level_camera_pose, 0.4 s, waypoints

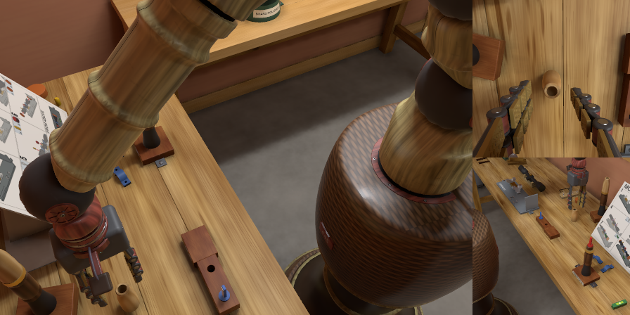R -211 668 280, 1 100 1, 89 -1 46, 52. Camera 1632, -1 77 63, 100 1 0
R447667320501600501589499546052

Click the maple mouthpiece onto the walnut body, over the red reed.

R447667321
